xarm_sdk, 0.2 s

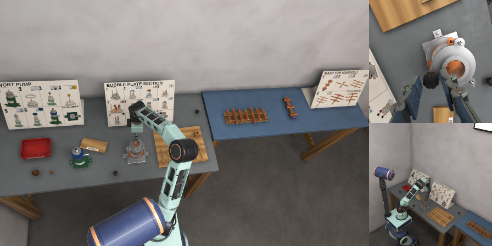R 530 44 185, 0 0 -100, -99 10 0, 34. Base. Camera -142 161 1598, 44 -25 -86, -20 -96 18
arm.set_servo_cartesian([530.3, 44.2, 185.4, 179.9, 0.1, -95.9])
arm.set_gripper_position(207)
base.move(0.0, 0.0, 0.0)

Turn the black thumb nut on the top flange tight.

arm.set_servo_cartesian([530.1, 44.1, 185.5, 180.0, 0.1, -69.9])
base.move(0.0, 0.1, 0.0)
